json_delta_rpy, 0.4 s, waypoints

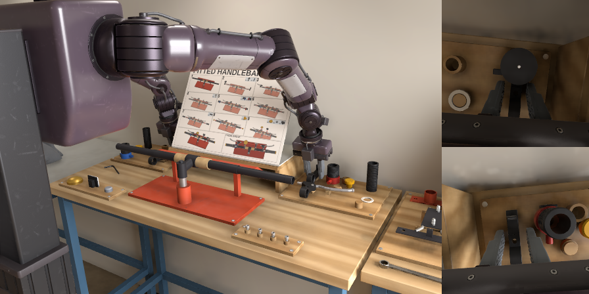R 691 -330 27, 26 0 -96, -1 -100 0, 32. L 693 232 28, 26 1 -97, 1 -100 0, 32. Base. Camera -479 -784 545, 78 54 -32, 55 -83 -5

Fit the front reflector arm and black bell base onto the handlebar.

{"right": {"position": {"x": -1.2, "y": -0.9, "z": -2.7}, "rotation": {"roll": 0.2, "pitch": 0.1, "yaw": -0.1}}, "left": {"position": {"x": -0.4, "y": 0.9, "z": -2.0}, "rotation": {"roll": 0.0, "pitch": 0.1, "yaw": 0.3}}, "base": {"forward": -0.2, "left": -0.2, "turn_left": 0.0}}
